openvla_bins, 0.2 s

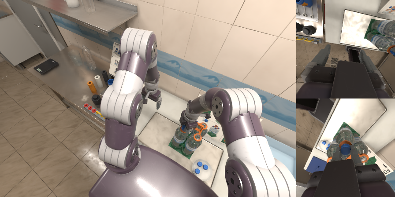R 217 169 797, 0 59 81, -23 -79 57, 31. L 18 26 822, 1 58 81, 83 45 -33, 94. Base. Camera 1057, 0 -59 -81

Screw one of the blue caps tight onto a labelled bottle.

128 128 128 127 180 198 0 128 128 128 128 128 128 255 128 128 128
